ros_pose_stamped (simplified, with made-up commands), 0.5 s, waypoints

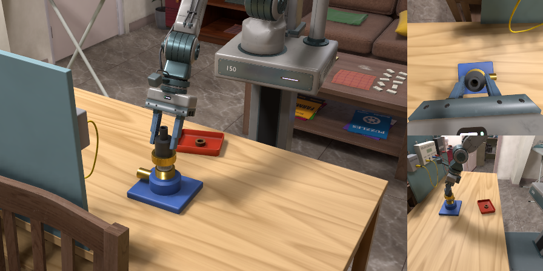R 728 -25 151, 41 -2 -91, -4 -100 0, 43. Base. Camera 1674 485 787, -80 -34 -50, -40 92 1
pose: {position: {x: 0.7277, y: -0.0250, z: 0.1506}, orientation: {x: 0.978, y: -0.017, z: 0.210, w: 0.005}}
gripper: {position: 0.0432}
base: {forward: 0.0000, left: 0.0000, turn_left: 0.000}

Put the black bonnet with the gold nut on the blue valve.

pose: {position: {x: 0.7269, y: -0.0231, z: 0.1246}, orientation: {x: 0.978, y: -0.017, z: 0.210, w: 0.005}}
gripper: {position: 0.0373}
base: {forward: -0.0001, left: 0.0000, turn_left: 0.000}
